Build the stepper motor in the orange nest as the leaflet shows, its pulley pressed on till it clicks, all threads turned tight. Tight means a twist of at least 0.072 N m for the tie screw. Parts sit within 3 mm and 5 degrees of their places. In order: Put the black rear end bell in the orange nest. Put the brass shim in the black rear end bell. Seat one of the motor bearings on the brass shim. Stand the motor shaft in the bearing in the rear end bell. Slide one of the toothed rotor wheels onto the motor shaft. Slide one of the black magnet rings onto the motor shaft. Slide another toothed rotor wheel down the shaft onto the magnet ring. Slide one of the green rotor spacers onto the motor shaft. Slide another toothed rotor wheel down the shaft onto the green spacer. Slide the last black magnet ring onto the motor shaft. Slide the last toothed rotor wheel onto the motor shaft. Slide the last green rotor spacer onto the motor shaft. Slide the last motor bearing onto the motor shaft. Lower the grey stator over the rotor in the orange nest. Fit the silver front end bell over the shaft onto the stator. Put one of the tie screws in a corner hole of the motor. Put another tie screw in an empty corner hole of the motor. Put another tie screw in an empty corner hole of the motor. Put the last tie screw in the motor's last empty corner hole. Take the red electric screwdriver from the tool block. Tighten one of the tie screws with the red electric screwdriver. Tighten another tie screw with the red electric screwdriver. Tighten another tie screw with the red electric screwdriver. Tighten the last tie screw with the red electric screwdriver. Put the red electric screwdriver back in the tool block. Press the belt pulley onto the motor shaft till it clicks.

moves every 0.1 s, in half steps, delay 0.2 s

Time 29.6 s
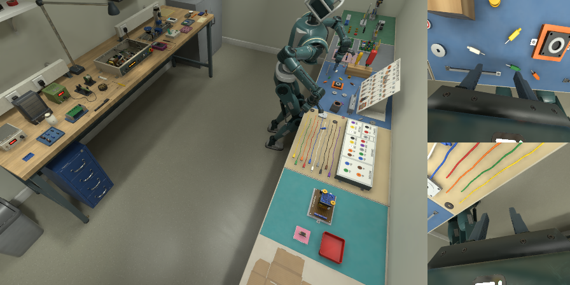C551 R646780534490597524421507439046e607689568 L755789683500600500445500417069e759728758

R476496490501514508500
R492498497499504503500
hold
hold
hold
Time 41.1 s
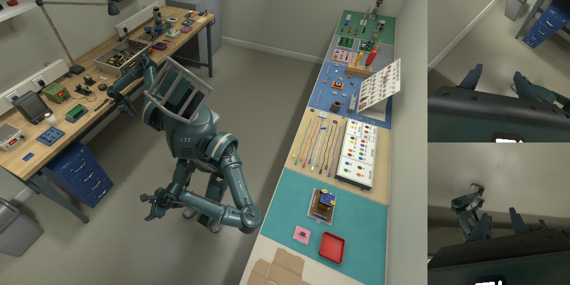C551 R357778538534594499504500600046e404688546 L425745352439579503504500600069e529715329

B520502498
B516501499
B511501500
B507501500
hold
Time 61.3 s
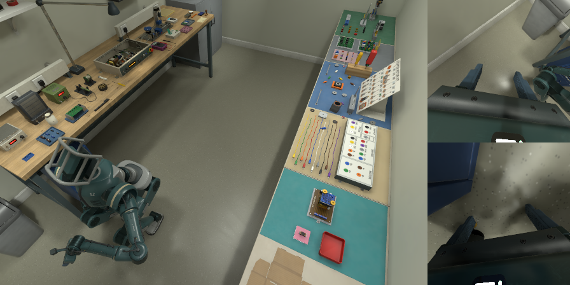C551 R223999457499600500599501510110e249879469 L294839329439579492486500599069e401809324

R516502502
R513500501
hold
R505502502
hold
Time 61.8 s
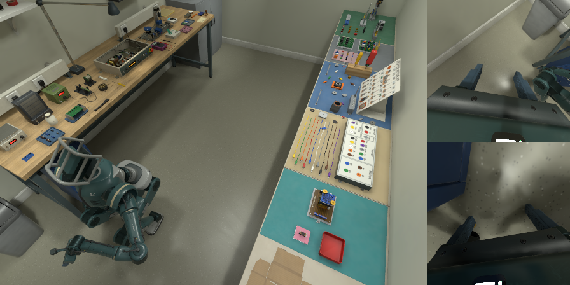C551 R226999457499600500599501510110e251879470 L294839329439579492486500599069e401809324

hold
R504502500501502497460
R507502501501502497460
R512502502501500497460e494498502
R513502501501500497460
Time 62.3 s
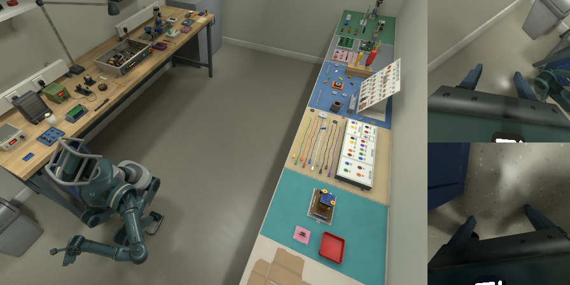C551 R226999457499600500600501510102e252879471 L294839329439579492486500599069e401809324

R513502501501500497460
R513502501499500498460
R514502503499500498466
R514502503
R513502501
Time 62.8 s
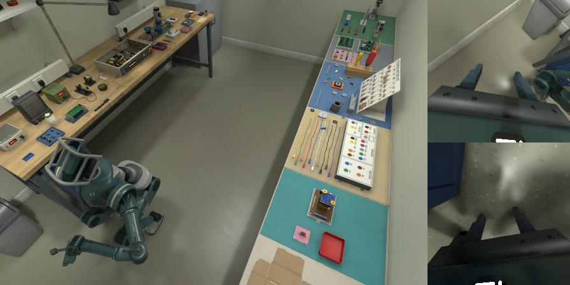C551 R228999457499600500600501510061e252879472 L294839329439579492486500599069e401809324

R513502501
R513502499
R506498500
R504498500
R503500501
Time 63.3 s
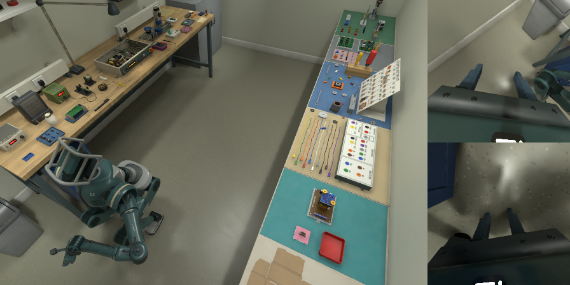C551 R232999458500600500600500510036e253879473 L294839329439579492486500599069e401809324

hold
hold
hold
R500486500500500500490
R500472500e500484541
R496460502
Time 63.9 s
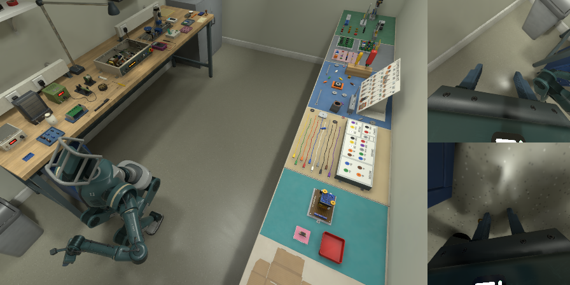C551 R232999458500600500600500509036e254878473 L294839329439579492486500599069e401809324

R490460498500498500500
R477474497500492500500
R462492496500486500500
R459502495499484498500
R464504496499486498500
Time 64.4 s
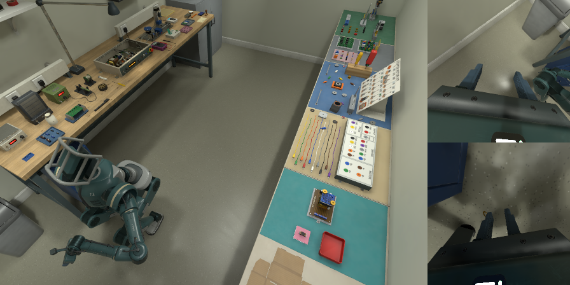C551 R230996457500600500599500512026e254874483 L294839329439579492487500599069e401809324

R477504497
hold
R500500500
hold
hold
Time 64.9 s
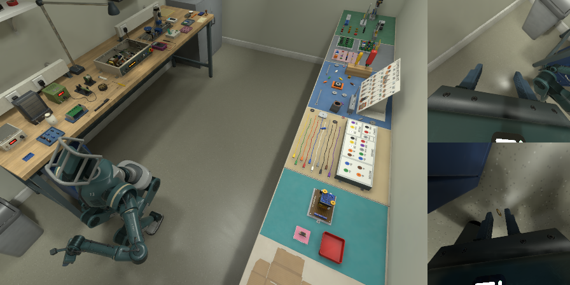C551 R222996456501600500598499521026e248874480 L294839329439579492486500599069e401809324

R500506500500500500492
R500514500
R499520498
R499520498
R497518499
R500516500
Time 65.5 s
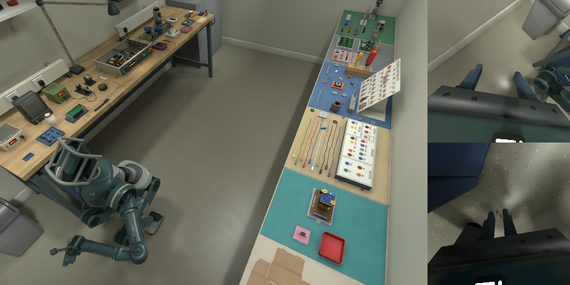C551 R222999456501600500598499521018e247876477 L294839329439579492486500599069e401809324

R500510500
hold
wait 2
R498500501500500500482
hold
R500500500
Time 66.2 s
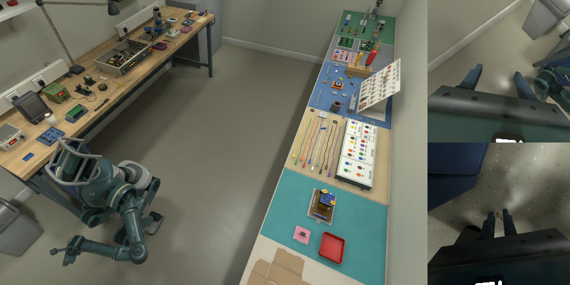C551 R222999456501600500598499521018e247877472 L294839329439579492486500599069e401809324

hold
hold
hold
hold
hold
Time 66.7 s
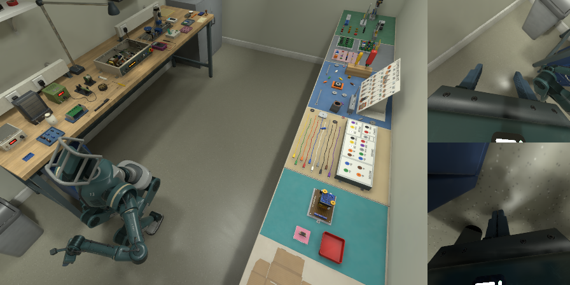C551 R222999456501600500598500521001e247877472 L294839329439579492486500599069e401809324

R503490501
R509478501500502500500
R521464504500506500500
R535456505500510500500
R542452507500510500500
R542454507500510500500e531472559
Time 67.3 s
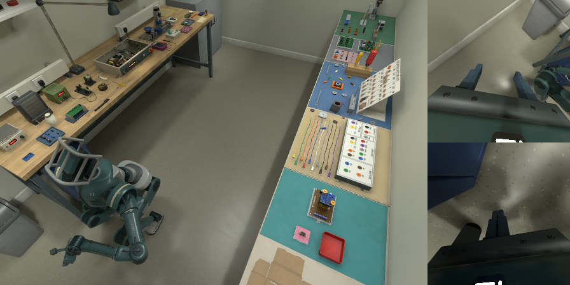C551 R224998456501600500598499519001e249875479 L294839329439579492486500599069e401809324

R535462505500508500500e525476544
R523472503500506500500e519482531
R513484501500504500500e511492515
hold
hold
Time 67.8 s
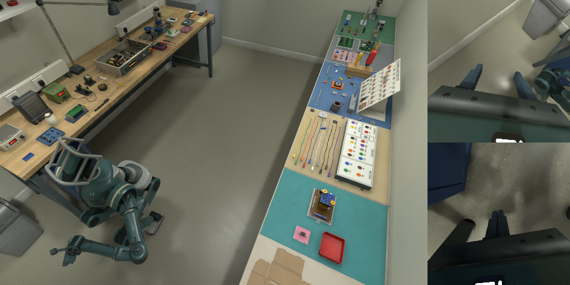C551 R233988458500600500599500512001e256869492 L294839329439579492486500599069e401809324

hold
hold
B499504500
B498510500
B496518500
B494524500
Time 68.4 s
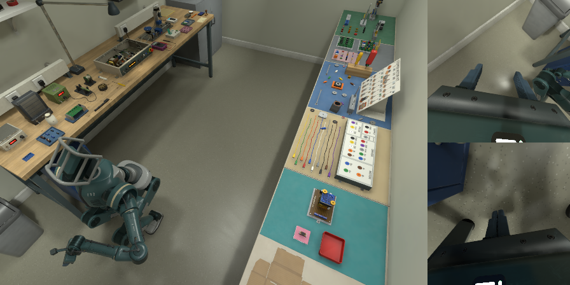C551 R234986458501600500599499511001e257868493 L294839329439579492487500599069e401809324

B493529500
B492533500
B492535500
B492535500
B493533500
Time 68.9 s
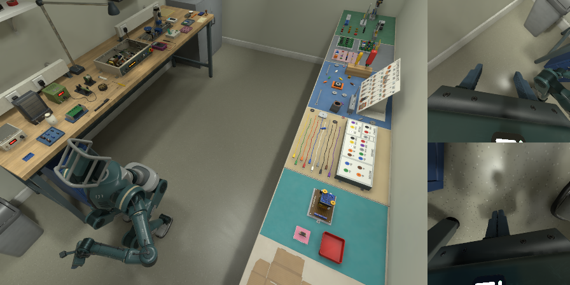C551 R249986455500600500599500511001e269868490 L309839325439579492486500599069e414809321

B493530500
B494525500
B495519500
B497512500
hold
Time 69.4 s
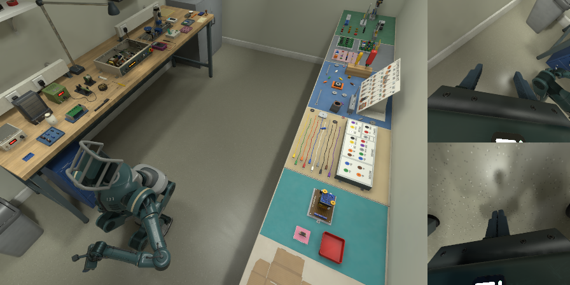C551 R264986451500600500599500511001e286868486 L324839321439579492486500599069e430809317

hold
hold
R500498500 L500498500 B500501500
R500494500e500494500 L500494500e500494500
R500486500e500486500 L500486500e500486500
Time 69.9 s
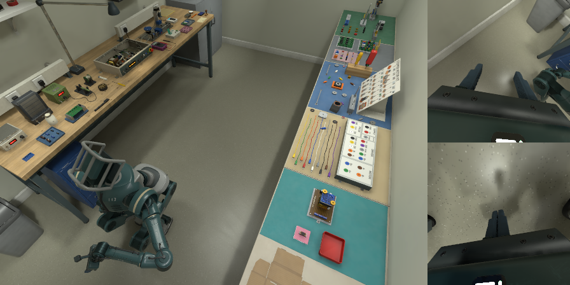C551 R266986450500600500599500511001e289868485 L326839321439579492486500599069e433809316

R500480500e499478498 L500478500e500478500
R500472500e499472498 L500472500e500472500
R500466500e499466498 L500466500e500466500
R500460500e500460500 L500460500e500460500
R500454500e501456502 L500454500e500454500
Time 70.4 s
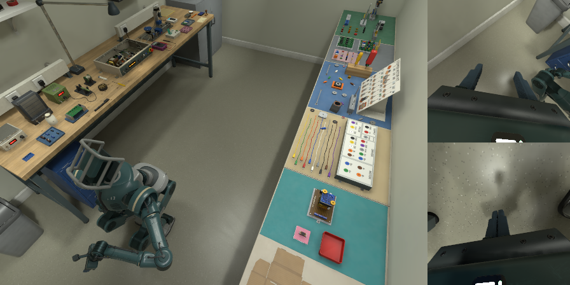C551 R266982450500600500599500511001e289864485 L327834321439579492486500599069e434805316

R500446500e502452506 L500448500e500452500
R500446500e500450506 L500446500e500452500
R500452500e499454503 L500450500e500454500
R500458500e500458500 L500456500e500456500
R500458500e500458500 L500458500e500458500
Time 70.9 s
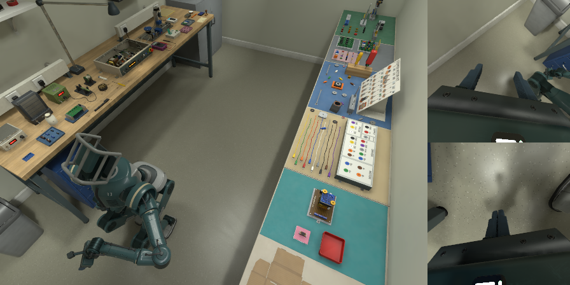C551 R266968450500600500599500511001e289852486 L327821321439579492486500599069e433793316

R500458500e500458500 L500458500e500458500
R500458500e499458498 L500460500e500458500
R500458500e501458497 L500460500e500458500
R502456499e502456499 L500456500e500456500
R500454500e501454502 L500452500e500454500
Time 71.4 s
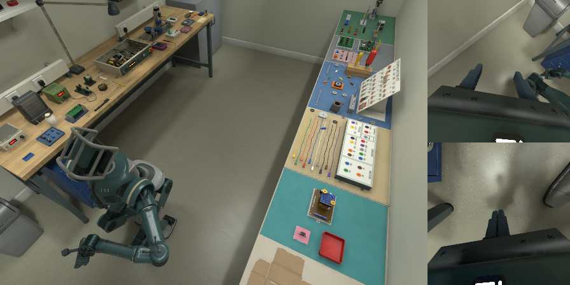C551 R266957450500600500599500511001e289841486 L327810321439579492486500599069e433782316

R500456500e500456500 L500456500e500456500
R500454500e500456500 L500456500e500456500
R500456500e499456498 L500456500e500456500
R500456500e500456500 L500454500e500454500
R500456500e500456500 L500456500e500456500
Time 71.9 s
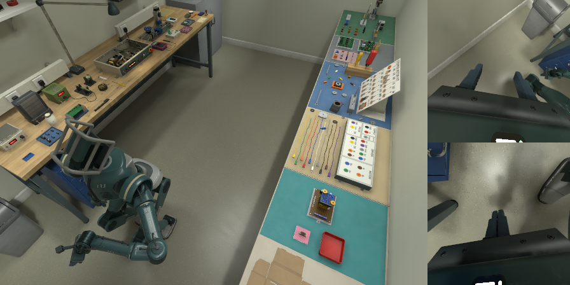C551 R266945450500600500599500511001e289829486 L327798321439579492486500599069e433770316

R500456500e500456500 L500458500e500456500
R500456500e500456500 L500456500e500456500
R500458500e500458500 L500456500e500456500
R500458500e500458500 L500456500e500458500
R500460500e499458498 L500460500e500458500
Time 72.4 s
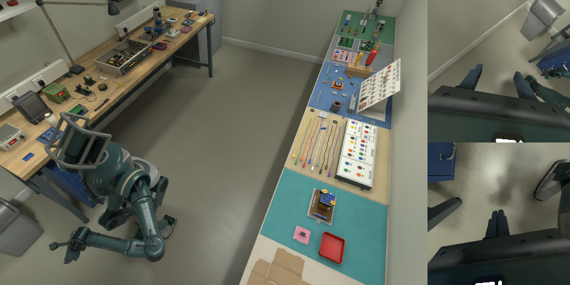C551 R266934450500600500599500511001e289818486 L327786321439579492487500599069e433759316

R500456500e500456500 L500458500e500456500
R500458500e499456498 L500458500e500456500
R500456500e500456500 L500456500e500456500
R499456498e500456500 L500456500e500456500
R500456500e500456500 L500456500e500458500
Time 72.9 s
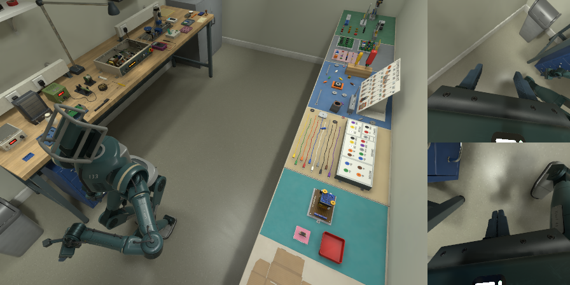C551 R266924450500600500599500511001e289807486 L327776321439579492486500599069e433747316

R500456500e500456500 L500456500e500456500
R500456500e500456500 L500456500e500456500
R500458500e500458500 L500458500e500456500
R500458500e500458500 L500458500e500458500
R500458500e500458500 L500458500e500458500
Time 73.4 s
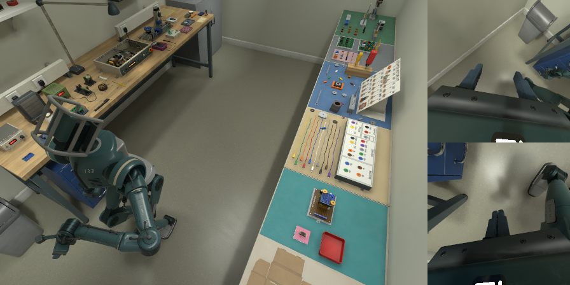C551 R266912450500600500599500511001e289795486 L327765321439579492487500599069e433736316

R500456500e500458500 L500456500e500458500
R500458500e500458500 L500458500e500458500
R500458500e500458500 L500458500e500458500
R500460500e499458498 L500460500e500458500
R500466500e500460494 L500464500e500460500
